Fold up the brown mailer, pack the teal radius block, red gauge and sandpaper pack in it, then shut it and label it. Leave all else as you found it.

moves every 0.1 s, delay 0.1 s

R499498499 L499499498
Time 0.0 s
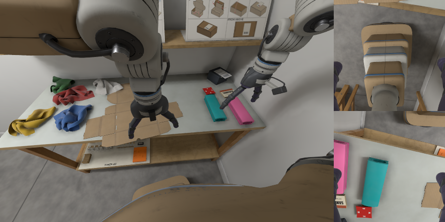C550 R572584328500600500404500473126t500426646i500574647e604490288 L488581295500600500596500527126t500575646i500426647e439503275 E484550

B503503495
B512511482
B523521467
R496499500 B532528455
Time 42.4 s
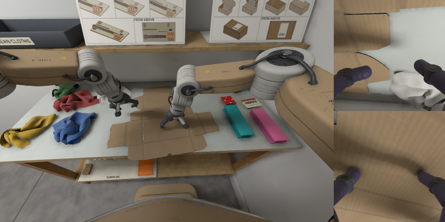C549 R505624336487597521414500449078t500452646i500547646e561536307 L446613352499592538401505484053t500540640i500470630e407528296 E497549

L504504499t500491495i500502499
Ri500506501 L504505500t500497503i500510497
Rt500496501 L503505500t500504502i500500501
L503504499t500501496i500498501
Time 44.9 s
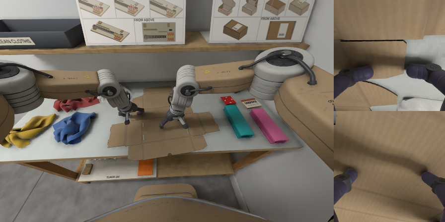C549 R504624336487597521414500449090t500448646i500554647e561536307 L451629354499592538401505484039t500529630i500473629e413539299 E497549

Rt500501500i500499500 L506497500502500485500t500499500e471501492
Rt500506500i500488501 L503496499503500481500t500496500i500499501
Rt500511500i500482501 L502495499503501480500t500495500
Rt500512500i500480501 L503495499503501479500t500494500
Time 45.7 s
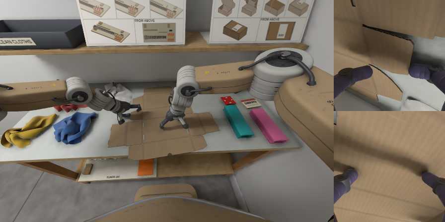C549 R505625336487597522414500450087t500449645i500553646e561537308 L452625354535583544412545485043t500531630i500472631e390544290 E497549

Rt500504501i500494501 L504497499503501484500t500494500
Rt500503501i500496501 L506493499503501486500
Rt500502501i500497501 L508488499502501488500
Ri500498501 L512484499502501491500
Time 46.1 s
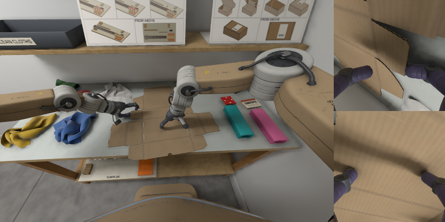C549 R505625336487597521414500450087t500448646i500552646e562537308 L452623354549574546422561487040t500528630i500472631e383548284 E497549

Rt500501501 L515483500
Ri500499501 L518486501500500500500t500497500
L516488502499500504500t500500499i500506500
L519491502498500509500t500501499i500502499e522485518
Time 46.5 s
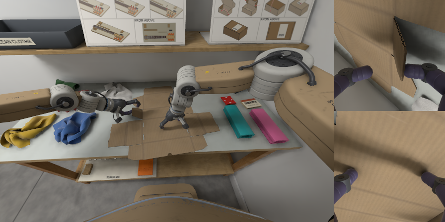C549 R505625336487597522414500450087t500448646i500552646e561537307 L456617354554570547426566488037t500525630i500472631e383547284 E497549

Ri500499501 L522494502498500514500t500498499i500506498e533480524
L524497503497500517500t500494497i500509495
L524499503497500518500t500491497i500513494
L527503504498500515500
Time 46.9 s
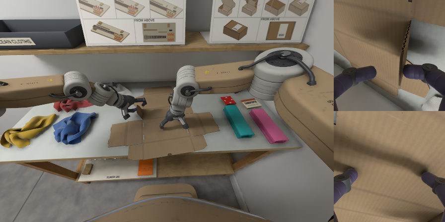C549 R505625336488597522413500450087t500449646i500552646e561536307 L464615355542579544416552486029t500523629i500478629e394541292 E497549

L530508504499500511500t500493498i500508498
Rt500499500 L530515504t500496500i500502501
L526520503t500499502i500498504
L517520502t500499502
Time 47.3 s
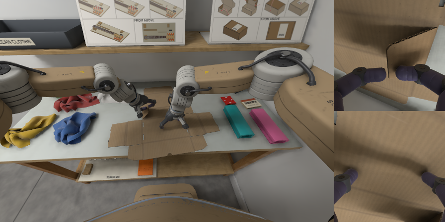C549 R505625336488597522413500450087t500449646i500553646e561536307 L475619357529586542409538486010t500515626i500489625e412539299 E497549

L510516501t500498501i500501502
L505509499t500502503i500497503
L501500499500500501500t500503503
L495490498500500503500t500504503
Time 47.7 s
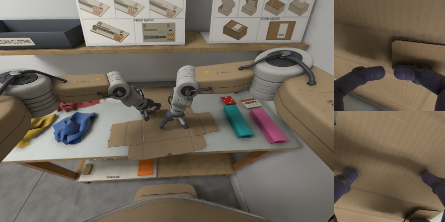C549 R505625336487597522414500450087t500448645i500552646e561537307 L480626358528586543408537485011t500514628i500487629e418544300 E497549

L487480497499500506500e498482500
L480476496499500508500t500503501e499474500
L477480494498500511500t500508502i500495500e501478500
L478486487496500513500t500513500i500488500e505482499
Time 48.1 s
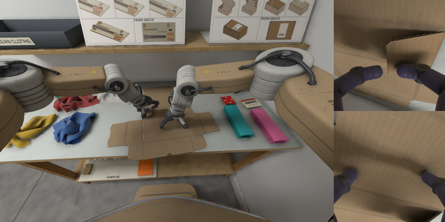C549 R505624336487597521414500450087t500448645i500552646e561536307 L475619357522588542406531485017t500518631i500484631e418537300 E497549

L484493478494500513500t500509499e509487500
L491497466493500510500t500504498e507490500
L497500455492501506500e500492499
L496504451492501503500
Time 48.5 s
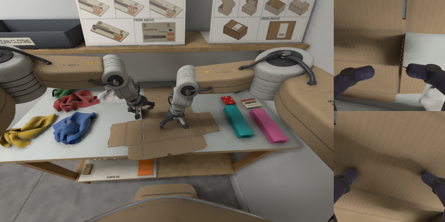C549 R504625336487597521414500450087t500448645i500552646e561536307 L467616348507593536402514484039t500529631i500473631e419531299 E497549

L493506451492501502500
L490507451493500502500
L490507451493500501500
L490507452493500501500e490495497
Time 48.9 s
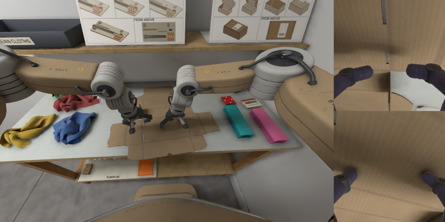C549 R505624336487597521414500450087t500448645i500552646e561536307 L465618328505596526402509484040t500529630i500472631e414530299 E497549

L489508451493501501500e495490497
L489508451493501502500
L490507454494500501500
L494505470496500501500
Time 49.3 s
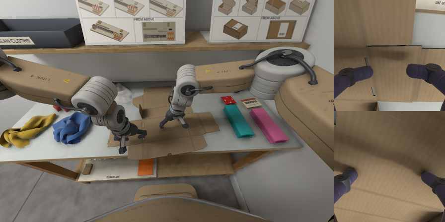C549 R505624336487597521414500450087t500448645i500552646e561536307 L460622308504598518401506484040t500529630i500472631e411528298 E497549

L498501487
hold
L501499499499500500500
hold
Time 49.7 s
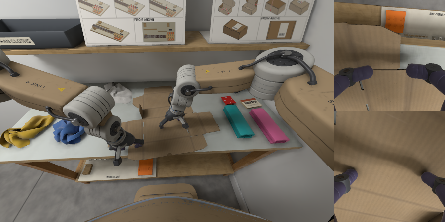C549 R505624336487597521414500450087t500448645i500552646e561536307 L458623301503599515401505484040t500529630i500472631e411529298 E497549

L501500500
L501506500
L501513501
L501514501
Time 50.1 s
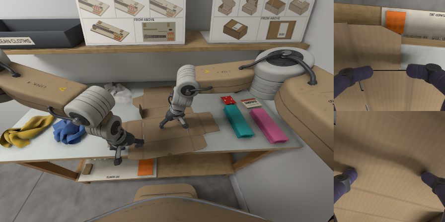C549 R505624336487597521414500450087t500448645i500552646e561536307 L458624301503599514401505484040t500529630i500472631e411530298 E497549

L502511500
L507505501
L511501501500501499500
L509498501501501492500
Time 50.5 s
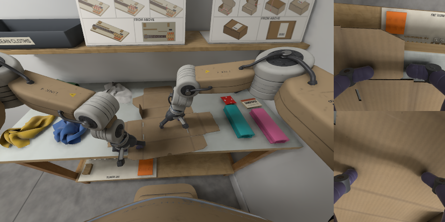C549 R505624336487597521414500450087t500448645i500552646e561536307 L459629302503599514401505484038t500529630i500474629e412534299 E497549

L505496500503500485500i500497502
L502495499503500481500t500496501i500499501
L502495499503500480500
L502495499503500479500t500494500
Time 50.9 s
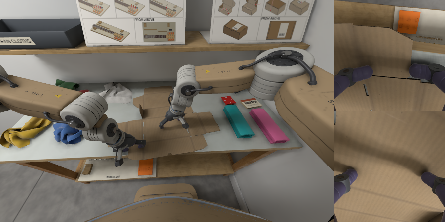C549 R505624336487597521414500450088t500448645i500552646e561536308 L461627302519597517403521485044t500532630i500472631e400537295 E497549

L503495499503500479500
L503496499503500481500t500492499e455521464
L503497500503500482500e464518465
L504498500503500483500t500492500
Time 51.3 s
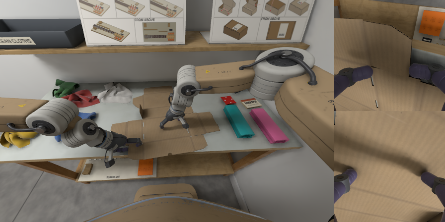C549 R505624336487597521414500450087t500447645i500552646e562536308 L461625302542589520412545487043t500532630i500472631e381543283 E497549

L504497500502500483500t500492500
L506492500502500484500t500493500
L508488501502500486500
L508485500502500491500t500501500
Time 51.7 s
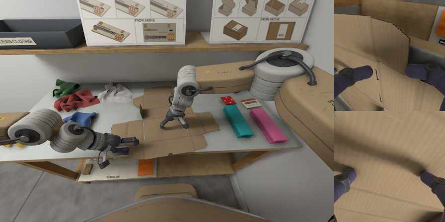C549 R505625336487597521414500449088t500447645i500551646e562537308 L461622302557579523422561488037t500525630i500472631e372548272 E497549

L509484500501500496500t500504500
L512485501500500500500t500505500
L516488502499500504500t500495500i500506499
L519492502498500510500t500499500i500502499
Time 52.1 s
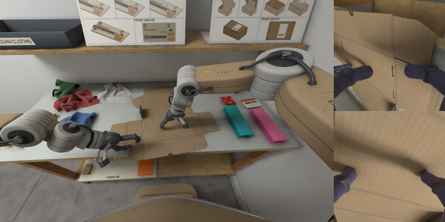C549 R505625336487597521414500449088t500447645i500552646e562537308 L465617303563574524426566489039t500527630i500472631e371547271 E497549

L522496502498500515500t500496499i500507498
L523497503498500517500t500497500i500505500
L523499503498500517500t500492501e563468542
L527503504498500515500t500498501i500504501e565475533
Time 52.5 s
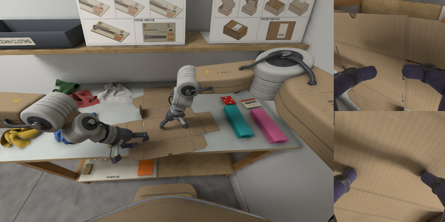C549 R505625336487597521414500449088t500447645i500552646e561536307 L473615304549585521415552487028t500523629i500478630e387539288 E497549

L531508505499500511500t500498500i500504500
L529515504t500498499i500504500
L524521502500499502500t500501500i500501500
L517521501t500497498i500507497
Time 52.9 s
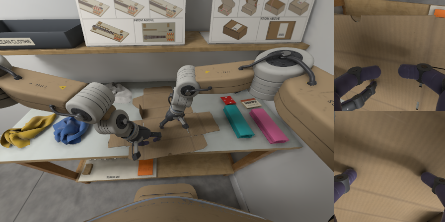C549 R504625336487597521414500449088t500447645i500552646e561536307 L484619306535592519408538486019t500518630i500483630e410534298 E497549

L510515501t500498500i500501500
L504508500t500498499i500504499
L500500499t500501501i500498501
L493489498500500502500t500500501i500498501
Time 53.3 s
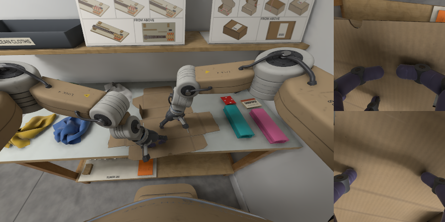C549 R505625336487597521414500449088t500447645i500552646e561536307 L489626306534592519408537485014t500516629i500486629e416540300 E497549

R501507498 L486478497499500506500
R501500498499497500500 L480476496498501509500
R504492500499495501500t500506501i500498501 L477480496498500511500t500506500i500494501
R519485509501502502500t500511500i500490500 L476487495498500514500t500509501i500491501
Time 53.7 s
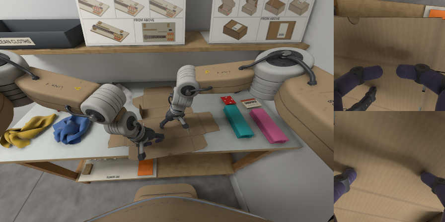C549 R505624336487597521415499448088t500447646i500552646e561536307 L483620305528594518406531485016t500516630i500484630e415533299 E497549

R534483519503511503500t500516499i500480499 L480493494498500515500i500492500
R542488527503515504500t500518498i500475497 L488497496498500511500t500504500
R540494532504516504500t500500497i500495491
R535501537504516503500t500499493i500497485e519504500
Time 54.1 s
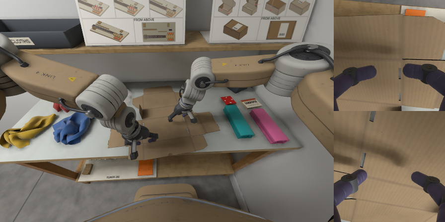C549 R516619343485596525410497457053t500464645i500534646e573534307 L475616303511598516402514485033t500525631i500476631e419526298 E497549

R529507540504514502500t500502488i500500488e507508500 L499499501500501501500
R527510542505514502500t500508488i500501493e502512499 L498499512501504502500e502496499
R526510539505513502500t500507492i500499497e499512501 L497499525502507503500
R516505524504508501500t500504499i500497499 L496499531502509504500
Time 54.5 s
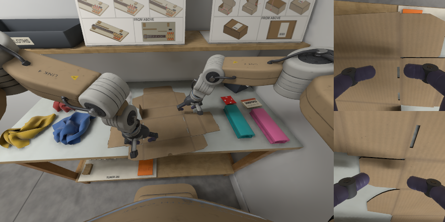C549 R529621360488594533403495477045t500468633i500530632e578536306 L474616305509598516401511487034t500526630i500475631e420525298 E497549

R506501509t500501506i500490497 L497500532503510504500t500505500i500495500
Rt500492507i500499500 L508499531504513503500t500509505i500483513
Rt500499498 L521500530505517503500t500517514i500479516
Rt500501494i500499500 L527502528505518503500t500518514i500484512
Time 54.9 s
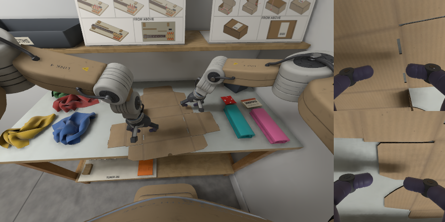C549 R534623366489593536401495484039t500469636i500524629e578538306 L474616319507598518400506503045t500530632i500469634e423524298 E497549

Rt500507493i500492497 L526504526506517503500i500492505
Rt500498498i500499500 L520513520505512502500t500505503
Rt500500499i500504501 L514521513503507501500
Ri500506502 L508522506t500501500
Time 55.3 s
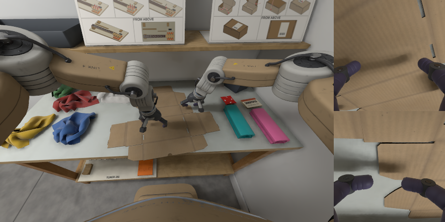C549 R533623366489592537401495484034t500472630i500522629e578538306 L484619330507597522403501525079t500548646i500452647e434527299 E497549

L504516502t500505500i500496500
Rt500501500 L501509500
L499509499t500504500i500495500
Lt500504500i500493500
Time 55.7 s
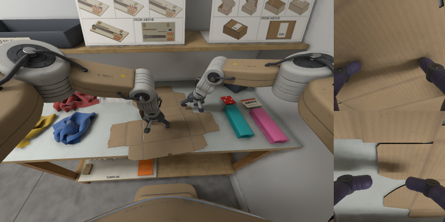C549 R533623367489592537401495484040t500471630i500528630e578538307 L487624333507597523404501528080t500550646i500453646e437531300 E497549

Lt500504500i500492501
Lt500505500i500491501
Li500490501
Lt500506500i500489501
Li500488501
Lt500507501i500487501
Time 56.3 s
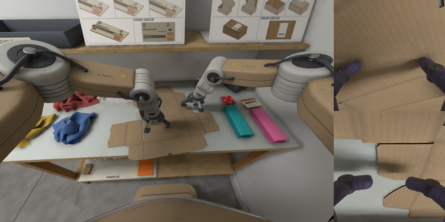C549 R533623367489592537401495484040t500471630i500528630e578538307 L487624333508597523404501528081t500550646i500453646e437531300 E497549

Lt500507500i500486500
L499509499t500507500i500486500
Lt500507500
Li500487500
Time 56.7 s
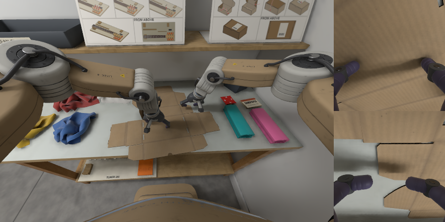C549 R533623367489592537401495484040t500471630i500528630e578538307 L487624333508597523404501528086t500553646i500450646e437531300 E497549

Li500487500
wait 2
Li500488499
hold
Lt500498500i500499500
Lt500493500i500510500
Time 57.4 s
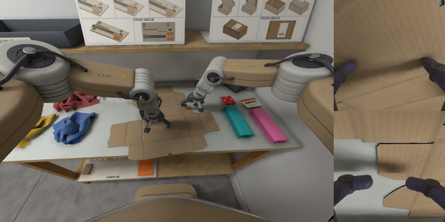C549 R533623367489592537401495484040t500471630i500528630e578538307 L487624333507597523404501528093t500554646i500444647e437531300 E497549

R498499499 Lt500488500i500518500
Li500518501
Lt500489501i500516501
Lt500491501i500513502
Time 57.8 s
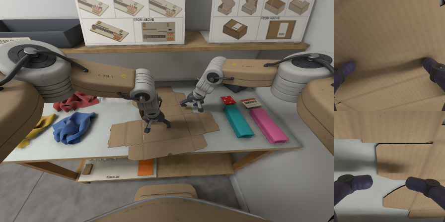C549 R533623367489592537401495484040t500471630i500528630e577538307 L487624333507597523404501528092t500554646i500446646e437531300 E497549

Lt500492501i500511502
R499498500 Lt500494501i500509502
R499503500 Li500508501
R499510500 Lt500495501i500507501
R499514500
R499512500500499500500
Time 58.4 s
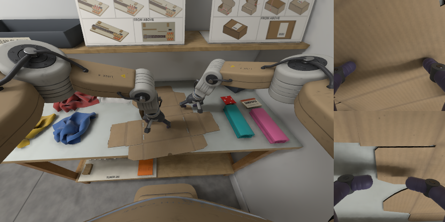C549 R533626367489593536401495484040t500471630i500528630e577539307 L487624333507597523404501528092t500554646i500446646e437531300 E497549

R496508498
R490503497 Li500506501
R489501497499500504500
R492499498498500512500t500500501
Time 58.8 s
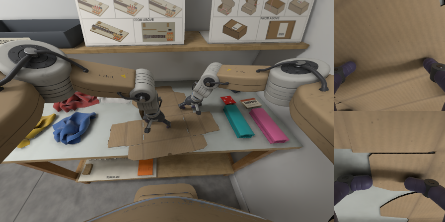C549 R531628367489592536402495483039t500470629i500526629e575542308 L487624333507597524404501528092t500554646i500446646e437531300 E497549

R496497498497500518500t500502501i500502501 Li500505501
R498496498497500520500t500504501i500501500 Lt500496500
R498496498497499520500t500505501
R497496498497499520500t500506501 Lt500496501
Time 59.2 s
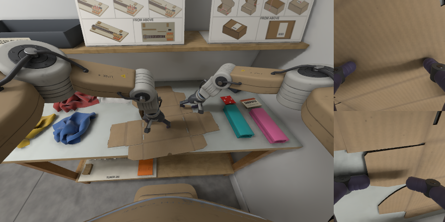C549 R530626367468589533405472485044t500468630i500528631e585544306 L487625333507597523404500528092t500555645i500446645e437531300 E497549

R497497499497499520500 Li500504501
R498498499497499519500t500507499 Li500503501
R497499498497499518500t500507499 Lt500497501
R496499498497499516500
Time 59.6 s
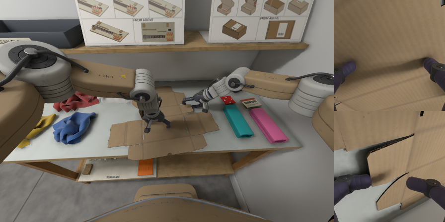C549 R530623367448580530414450486041t500471630i500528630e594548303 L487625334507597524404500527092t500555646i500446645e437531300 E497549

R496496498497499515500t500505500
R494491497498499514500
R491487497499499511500
R488484496
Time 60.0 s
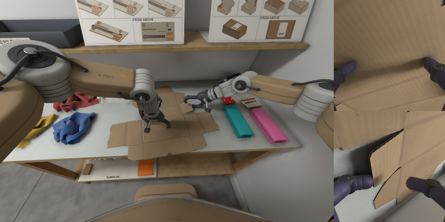C549 R530621367435571528424436488039t500472630i500528630e599551300 L487624333507597523404500527092t500555646i500446645e437531300 E497549

R484485495500500502500
R482487496500500498500t500501501
R482490496501500494500t500498500i500488500e488487508
R479493496502500488500t500497500 Lt500496501i500505502
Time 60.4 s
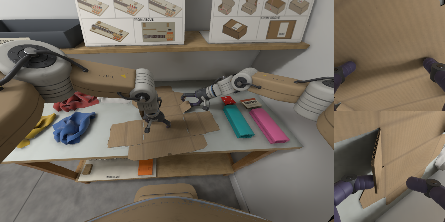C549 R525615366435571527425436487037t500475630i500528630e599550300 L487624333507597524404500527092t500554646i500446645e437531300 E497549

R477496495503500484500t500500499i500498500
R477498495503500482500t500504499i500502499
R475501495502500484500t500508497i500498496 Lt500495500i500506501
R471505494502500488500t500510496i500490494 Li500508501
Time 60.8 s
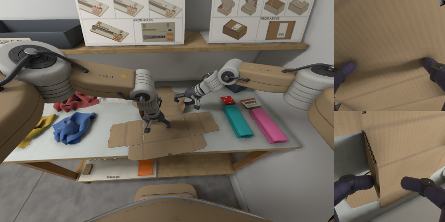C549 R516615364452582530413454485031t500474630i500522630e589543305 L487625333507597524404500527092t500554646i500446646e437531300 E497549

R469512494501500492500i500491495 Lt500494501
R472519494t500505499i500495499
R479521496t500502502i500501503 Lt500495501i500507501
R486519497t500502502i500500503 Li500506502
